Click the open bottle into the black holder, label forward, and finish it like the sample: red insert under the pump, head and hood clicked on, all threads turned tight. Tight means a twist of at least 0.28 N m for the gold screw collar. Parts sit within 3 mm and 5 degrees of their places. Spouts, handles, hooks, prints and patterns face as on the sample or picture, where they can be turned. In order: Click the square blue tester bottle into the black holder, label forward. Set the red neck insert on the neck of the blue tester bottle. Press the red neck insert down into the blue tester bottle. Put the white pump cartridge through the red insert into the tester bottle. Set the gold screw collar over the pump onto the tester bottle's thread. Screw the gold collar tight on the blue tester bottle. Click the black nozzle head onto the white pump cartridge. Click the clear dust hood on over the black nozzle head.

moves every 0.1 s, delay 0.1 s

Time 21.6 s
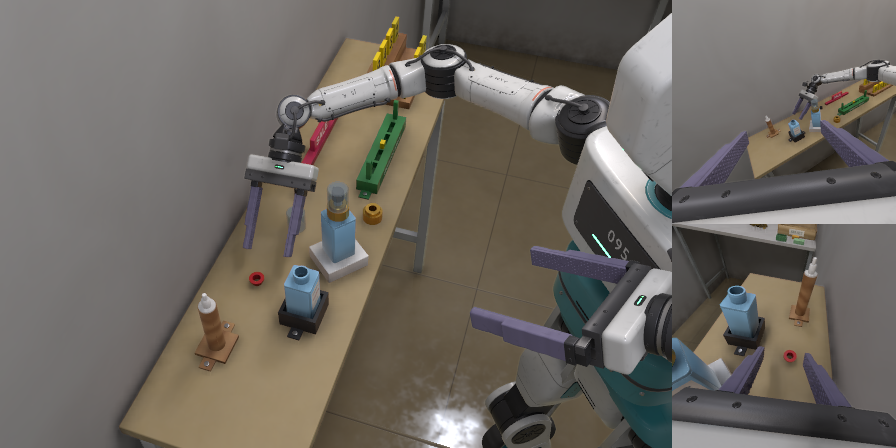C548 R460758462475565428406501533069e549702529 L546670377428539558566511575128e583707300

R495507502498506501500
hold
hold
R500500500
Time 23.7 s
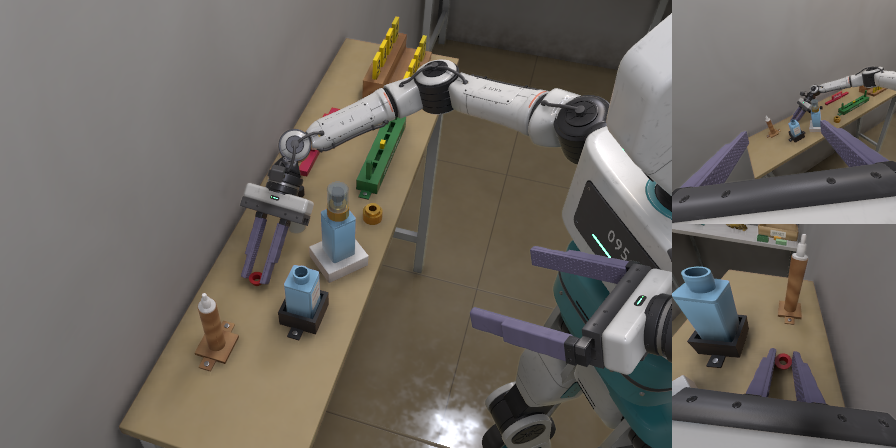C548 R455768454471563428407500538029e545707524 L546670377428539557566511575128e583707300

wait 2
R500492499
R498482498500502500500
R492471494500506500500
R487463488500511500500
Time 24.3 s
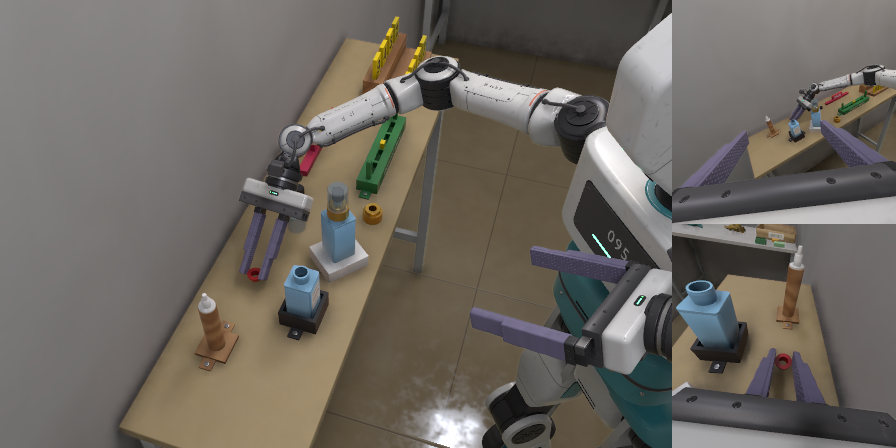C548 R455763453469563429408500540029e545706525 L546670377428539558566511575128e583707300

R481458483500516500500
R479457481500519500500
R485460481500520500500
R494465482500521499500
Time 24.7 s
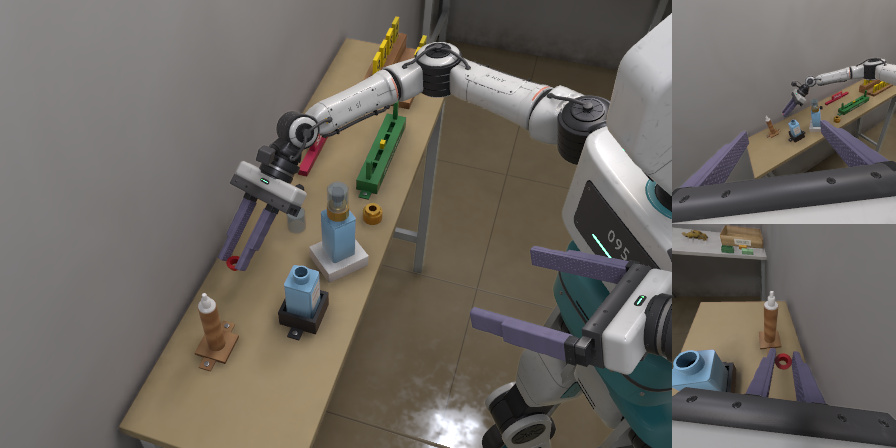C548 R446742445450563441423499564029e543696525 L546670377428539557566511575128e583707300

R506474485499521499500
R517484488499520500500
R524489491500519500500e503500503 Le500499500
R533493494500521500500e502506501
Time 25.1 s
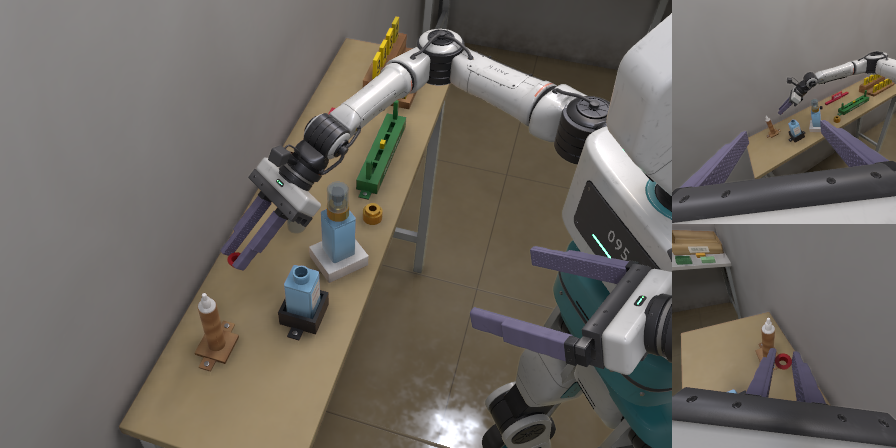C548 R451735439437563455442500582029e544691525 L546670377428539558566511575128e583707300

R543498495499522500500e499505498
R545500495499521500500e494501494
R542502496500518500500
R533503498500513500500
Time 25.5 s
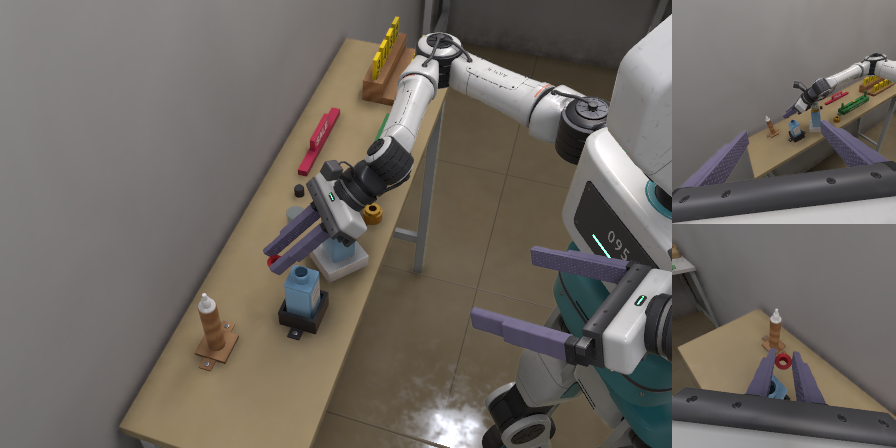C548 R469733437425562477470500595029e543693525 L546670377428539557566511575128e583707300

R523503499500509499500
R512503500500505499500
hold
hold
